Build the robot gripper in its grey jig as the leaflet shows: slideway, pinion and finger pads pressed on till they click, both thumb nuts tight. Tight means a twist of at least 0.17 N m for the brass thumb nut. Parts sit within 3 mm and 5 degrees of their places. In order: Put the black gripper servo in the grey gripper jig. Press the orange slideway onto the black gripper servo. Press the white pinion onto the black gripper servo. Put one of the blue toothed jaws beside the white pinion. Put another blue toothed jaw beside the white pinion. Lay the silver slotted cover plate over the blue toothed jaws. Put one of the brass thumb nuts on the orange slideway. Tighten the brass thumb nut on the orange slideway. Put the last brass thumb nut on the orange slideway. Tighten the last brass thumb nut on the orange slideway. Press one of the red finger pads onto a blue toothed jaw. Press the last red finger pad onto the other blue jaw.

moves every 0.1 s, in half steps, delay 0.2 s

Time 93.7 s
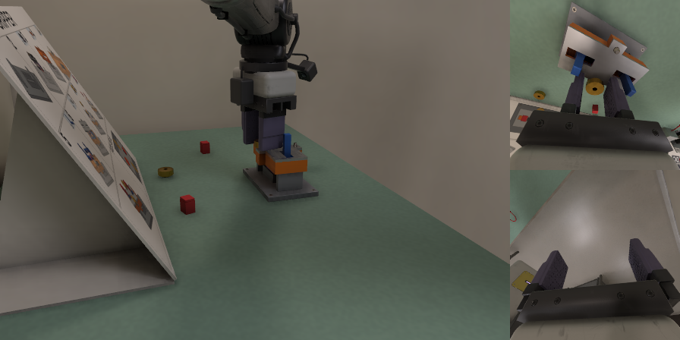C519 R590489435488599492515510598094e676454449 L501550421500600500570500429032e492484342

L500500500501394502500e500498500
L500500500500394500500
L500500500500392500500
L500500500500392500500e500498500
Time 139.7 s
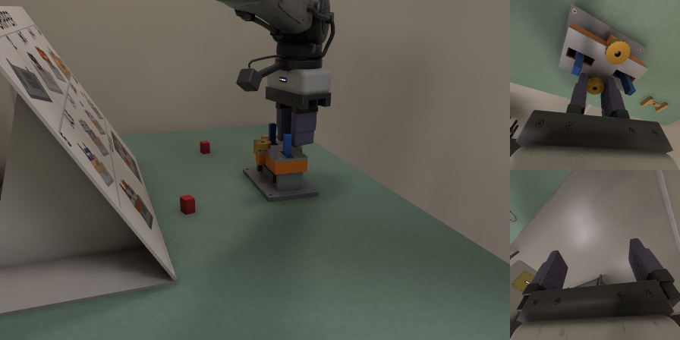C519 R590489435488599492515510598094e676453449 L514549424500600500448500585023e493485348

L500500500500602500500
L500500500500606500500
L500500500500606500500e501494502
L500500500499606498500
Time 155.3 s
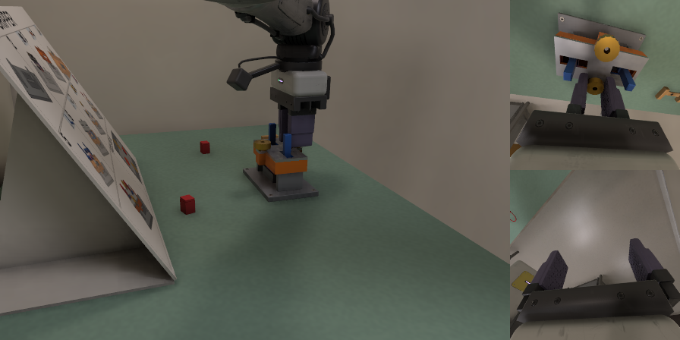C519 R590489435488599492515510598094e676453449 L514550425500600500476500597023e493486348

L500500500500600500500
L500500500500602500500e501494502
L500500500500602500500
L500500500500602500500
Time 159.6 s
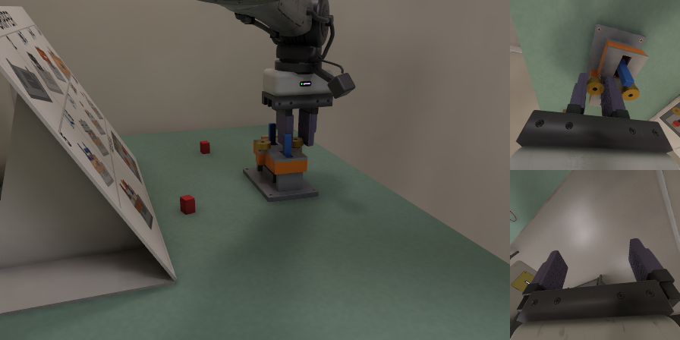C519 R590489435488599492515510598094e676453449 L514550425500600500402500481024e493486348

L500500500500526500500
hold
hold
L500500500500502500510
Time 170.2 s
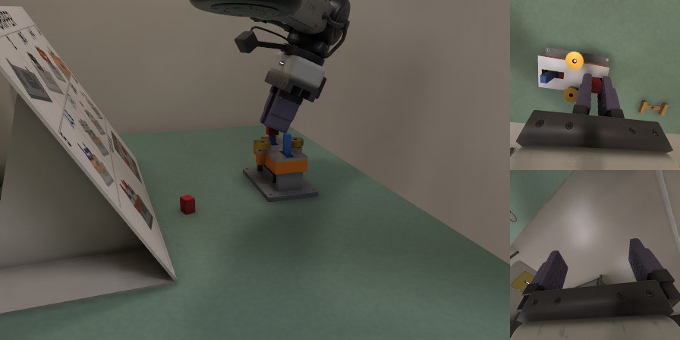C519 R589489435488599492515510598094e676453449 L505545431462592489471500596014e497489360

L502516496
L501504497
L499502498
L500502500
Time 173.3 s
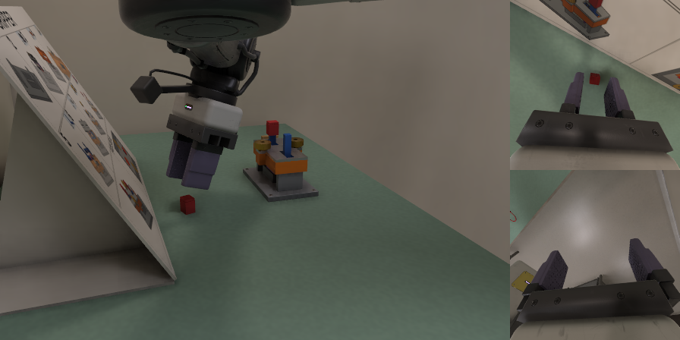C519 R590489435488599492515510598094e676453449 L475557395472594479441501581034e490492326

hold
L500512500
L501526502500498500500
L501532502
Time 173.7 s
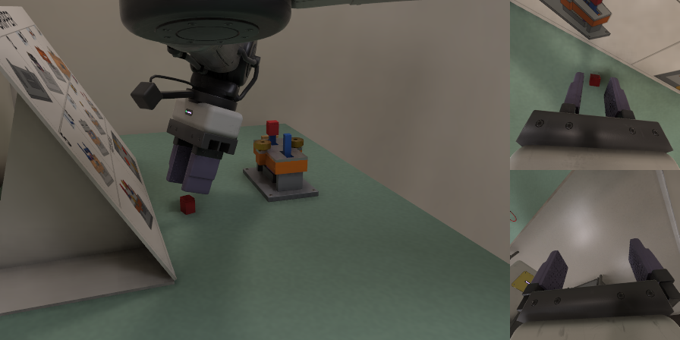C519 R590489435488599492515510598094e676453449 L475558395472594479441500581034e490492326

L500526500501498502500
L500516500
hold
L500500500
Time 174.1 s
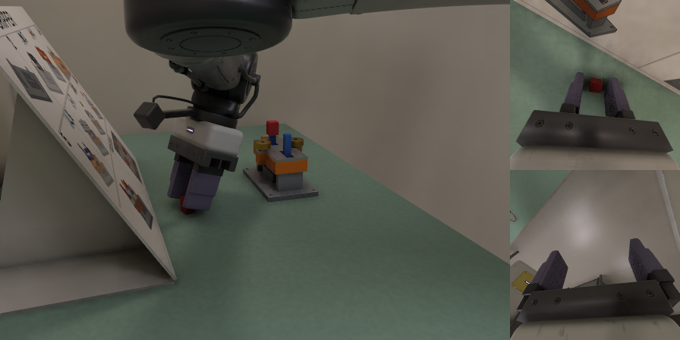C519 R590489435488599492515510598094e676453449 L475564396472594479440500580034e491494328

hold
L500500500500500500466
hold
hold
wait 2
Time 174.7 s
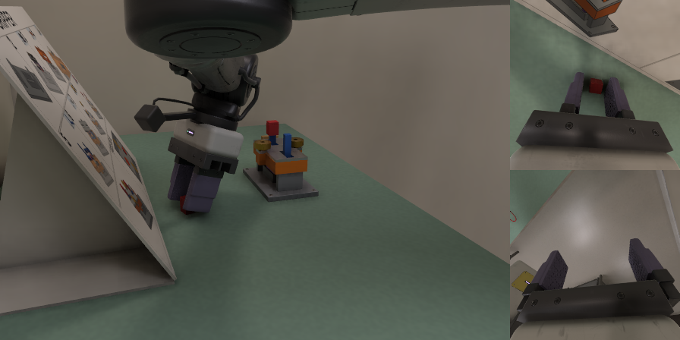C519 R590489435488599492515510598094e676453449 L475564396472594479440500580030e491494328

hold
hold
hold
hold
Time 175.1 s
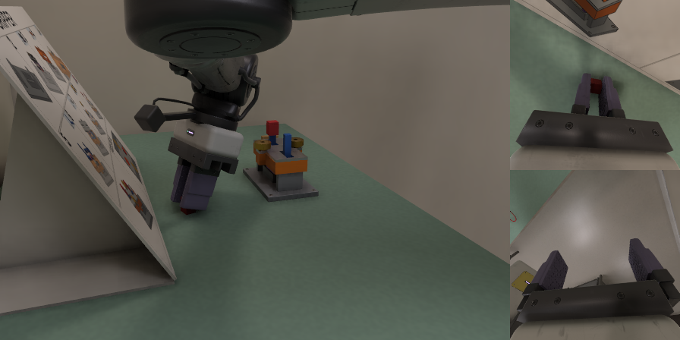C519 R590489435488599492515510598094e676453449 L475564396472594479440500580016e491494328

hold
L500492500
L500480500
L504456502502506496500
L510434506504518495500
L523422515509538492500
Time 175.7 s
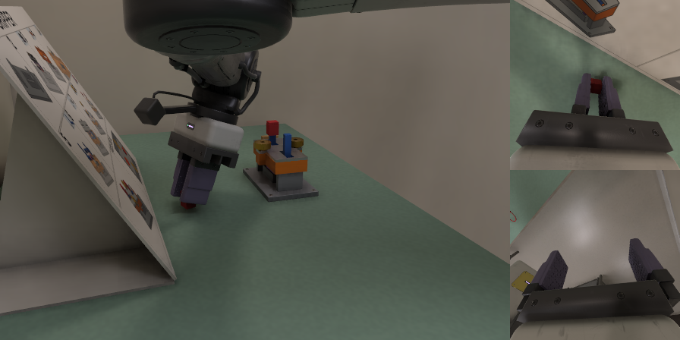C519 R590489435488599492515510598094e676453449 L476557396473594481443500582016e490493326

L537422523513558490500
L543438526511570491500
L546454526509574495500
L546464526505576497500
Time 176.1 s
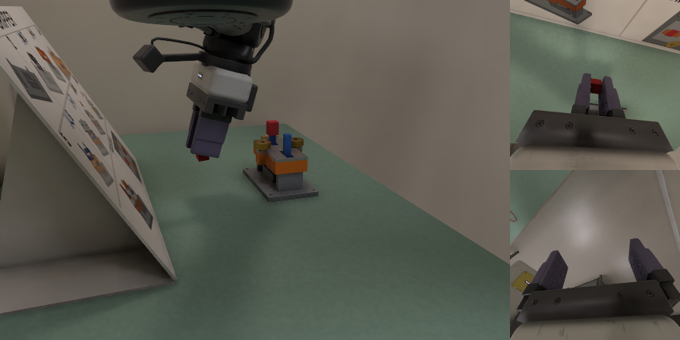C519 R590489435488599492515510598094e676453449 L484542401474597501485495599016e490489320

L547472525500576500500e498490497
L547480525499576503500e499490505
L547484525499576505500e500494507
L548490523497576506500e499498510
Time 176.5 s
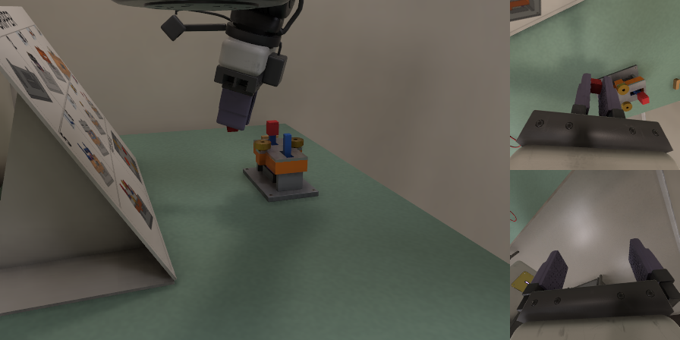C519 R590489435488599492515510598094e676453449 L493536406478597515535494593016e491487319

L548494523499574505500e500500512
L546498524501572506500e499500510
L544502523504568507500e498502508
L539510519509558507500e498502504
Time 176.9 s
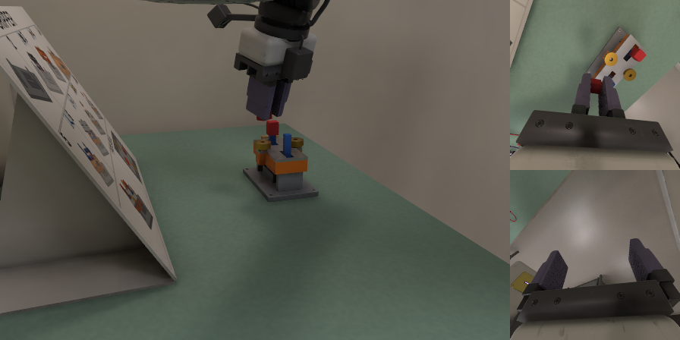C519 R590489435488599492515510598094e676453449 L505534412485595526584498554016e490487321

L530516515509544507500
L516522507505526504500
L505524501
L500514500
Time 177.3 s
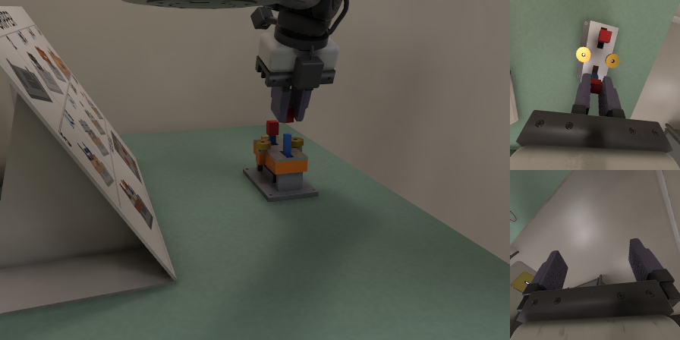C519 R590489435488599492515510598094e676453449 L510538415490594533596500529016e490488322

hold
hold
L500502500
L498504501
L498506504502502499500
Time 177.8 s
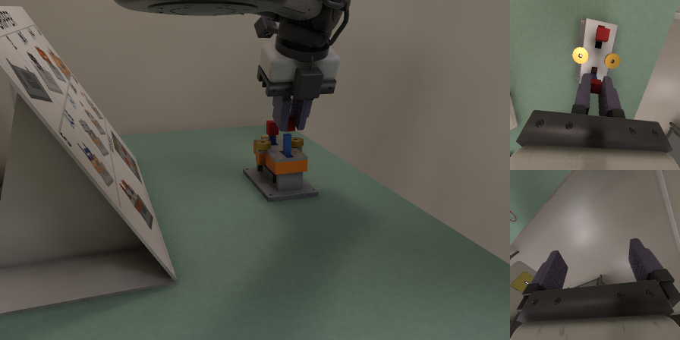C519 R590489435488599492515510598094e676453449 L510540415490594533596500529016e490488322

L498508504
L500510500
L500512500
L502514499
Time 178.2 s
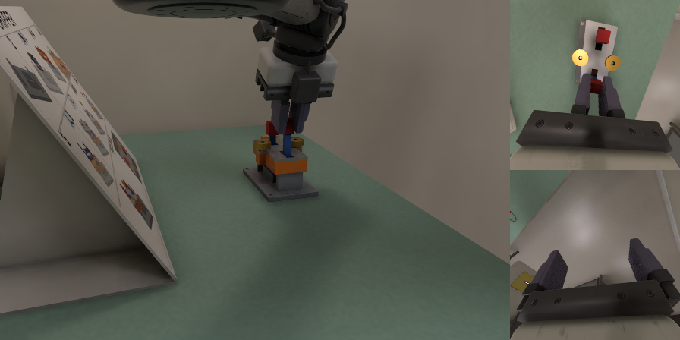C519 R590489435488599492515510598094e676453449 L510541415490593534596500528016e490489322

L502500499
hold
hold
hold
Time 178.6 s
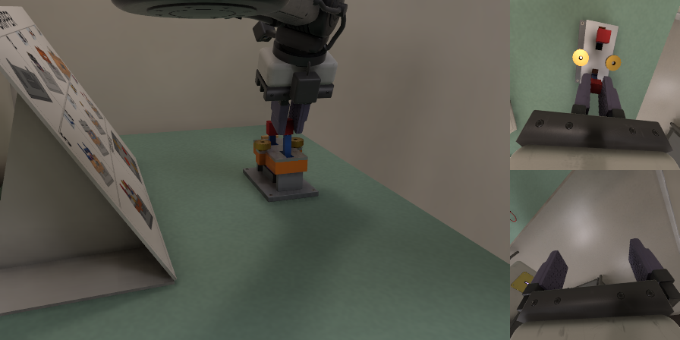C519 R590489435488599492515510598094e676453449 L510541415491593534596499528016e490489322

hold
hold
L502496499500498500500
L502492496500496500500
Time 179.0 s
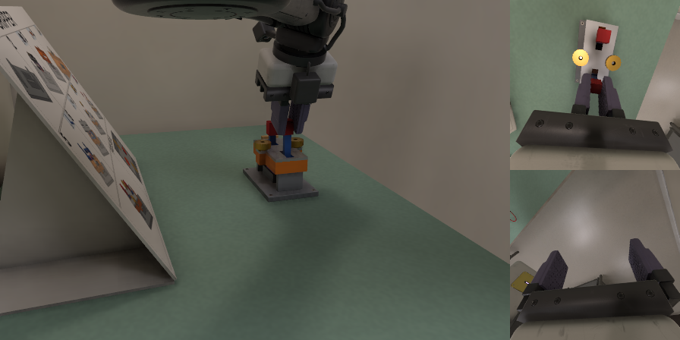C519 R590489435488599492515510598094e676453449 L510541415491594534596499528016e490489322

L501494497
hold
hold
hold
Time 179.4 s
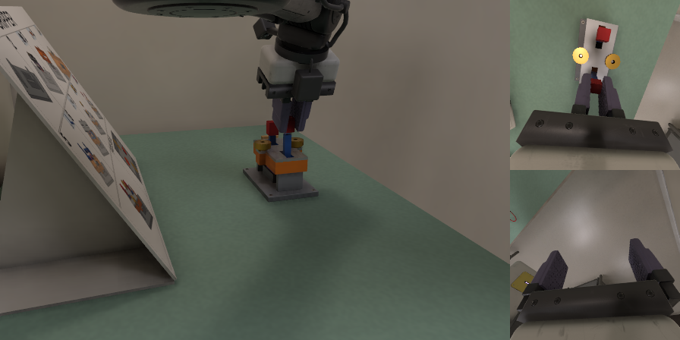C519 R590489435488599492515510598094e676453449 L510540415490594534596499530016e490489321

hold
L500502500498500501500
L500506500
L501510502
L500510500
L500510500
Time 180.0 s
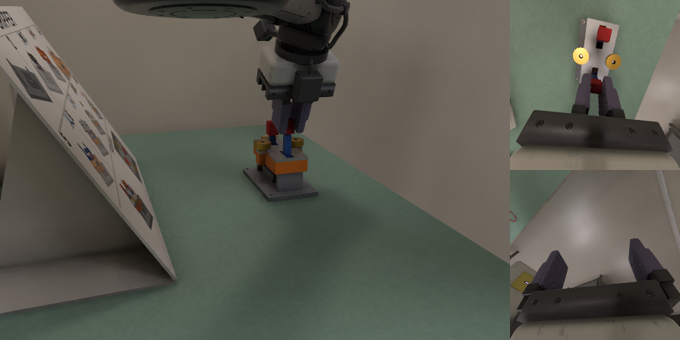C519 R590489435488599492515510598094e676453449 L510541415490594533596500530016e490489322

L500512500
L500512500
L500510500
L500510500
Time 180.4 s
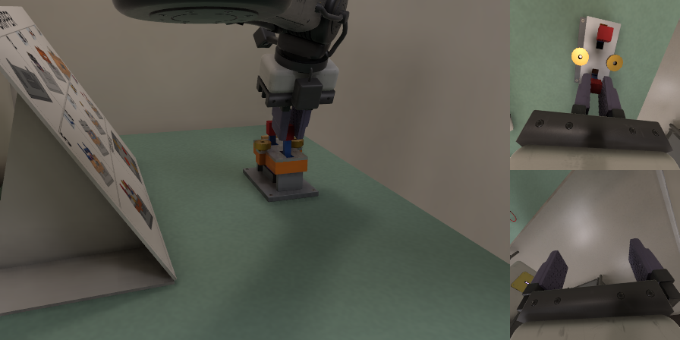C519 R590489435488599492515510598094e676453449 L510544415490594533596500530016e490490322

L500508500
L500504500
hold
hold
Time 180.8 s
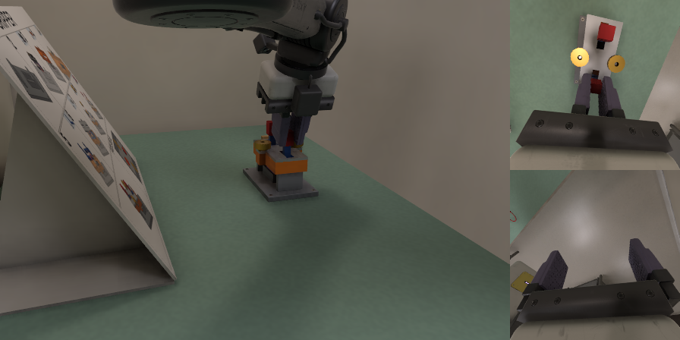C519 R590489435488599492515510598094e676453449 L510545415490594533596500530016e490490322

L503508498
L502514496
L504520495
L505526492
hold
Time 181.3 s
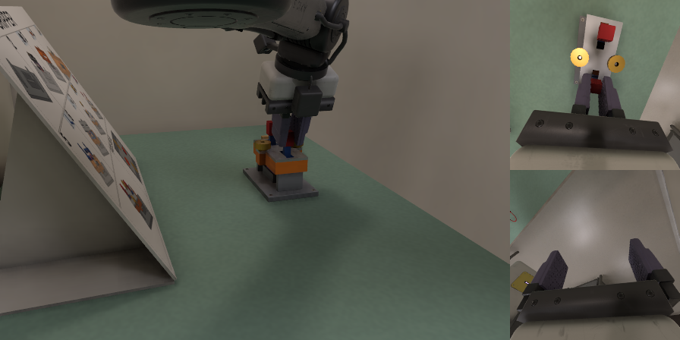C519 R589489435488599492515510598094e676453449 L510546415489593534596500529016e490490322

hold
L502512496
L500502500
L500500500
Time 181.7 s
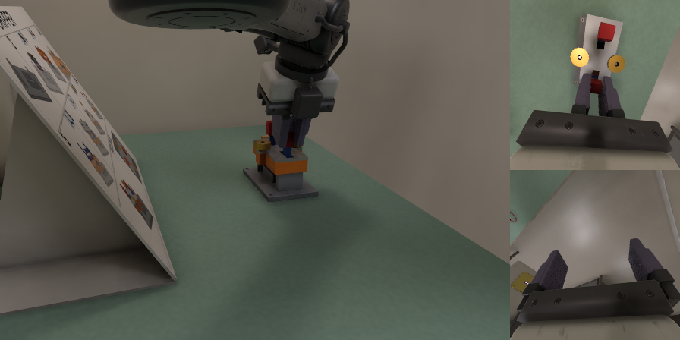C519 R589489435488599492515510598094e676453449 L510546415489593535596500529016e490490322

L500498500
hold
hold
L501500502500500500511
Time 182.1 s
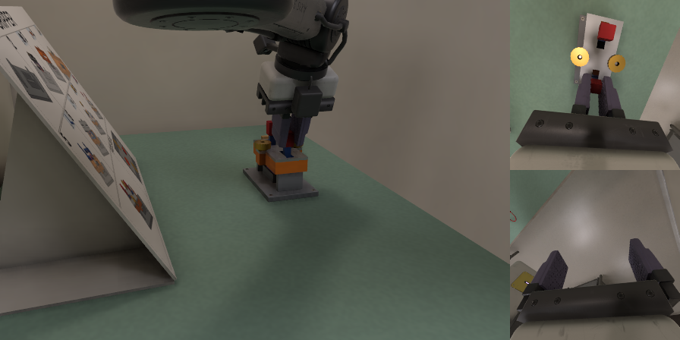C519 R590489435488599492515510598094e676453449 L510545415490594533596500530016e490490322

hold
L500500500
hold
hold
hold
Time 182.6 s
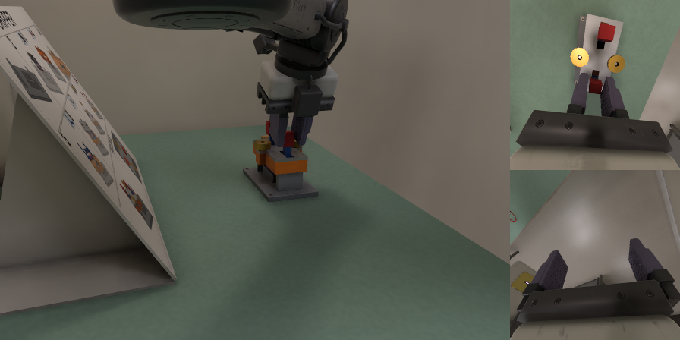C519 R590489435488599492515510598094e676453449 L510545415490594533596500530027e490490322

L500480500500500500540
L499458498500500500540
L505438492498500504540
L511428484493498509540
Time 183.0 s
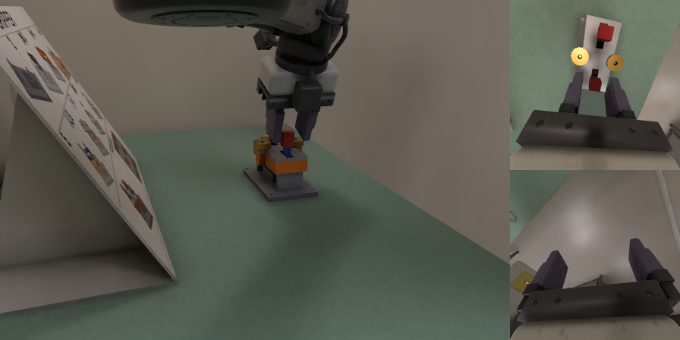C519 R590489435488599492515510598094e676453449 L510541415490594533596500530044e490489322

L515428477490498511540
L517438474488498512500
L514450480492498510500
L507462489494498506500
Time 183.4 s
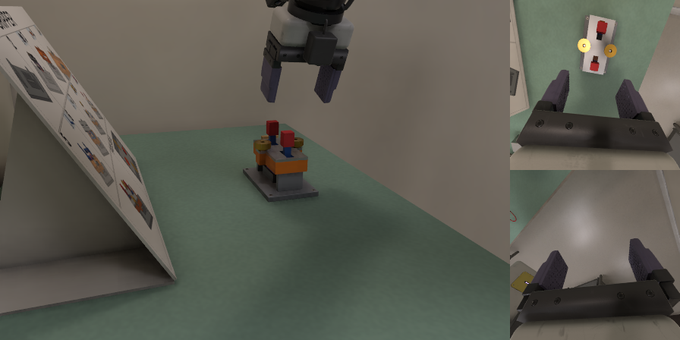C519 R590489435488599492515510598094e676453449 L513526410482595527595509530080e490486322

L502478496
hold
hold
hold
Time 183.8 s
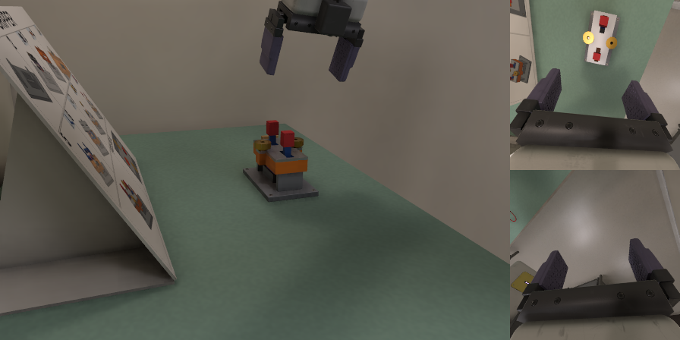C519 R590489435488599492515510598094e676453449 L514520409480595525594512531093e490485323

hold
hold
hold
hold
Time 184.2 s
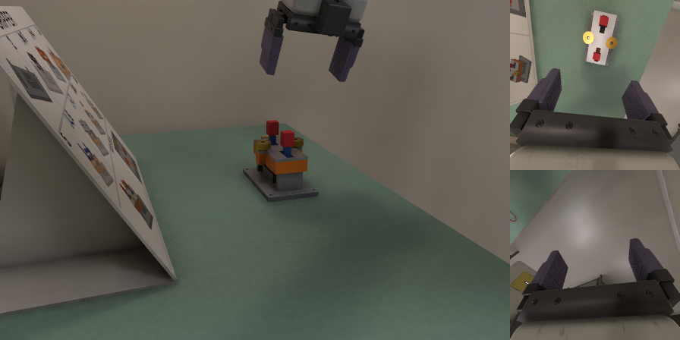C519 R590489435488599492515510598094e676453449 L514520409480595524594512531093e490485323

hold
hold
hold
hold
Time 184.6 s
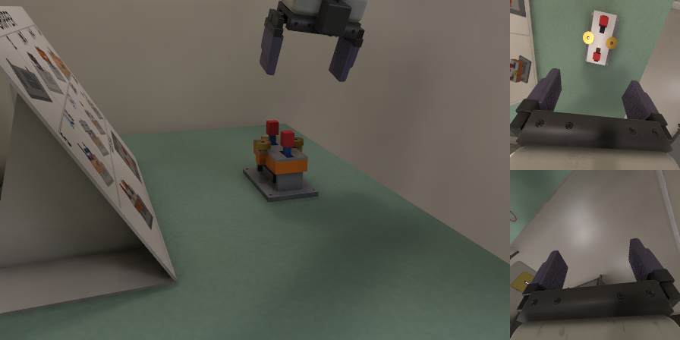C519 R590489435488599492515510598094e676453449 L514520409480595524594512531093e490485323

done
